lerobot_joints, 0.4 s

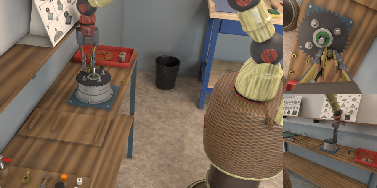R joints 7 36 23 66 2 56 -119, 723 -48 123, 1 0 -100, 93 36 1, 18. Torso joints 246. Base. Camera 373 1166 800, 7 -84 -54, -99 -12 6
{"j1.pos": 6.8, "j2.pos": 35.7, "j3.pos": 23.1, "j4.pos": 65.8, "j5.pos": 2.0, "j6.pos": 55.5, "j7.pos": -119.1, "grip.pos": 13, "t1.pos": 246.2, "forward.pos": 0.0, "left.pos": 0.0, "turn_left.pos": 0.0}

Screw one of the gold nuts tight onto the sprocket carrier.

{"j1.pos": 6.9, "j2.pos": 35.8, "j3.pos": 23.1, "j4.pos": 65.8, "j5.pos": 2.0, "j6.pos": 55.9, "j7.pos": -76.6, "grip.pos": 7, "t1.pos": 246.2, "forward.pos": 0.0, "left.pos": 0.0, "turn_left.pos": 0.0}
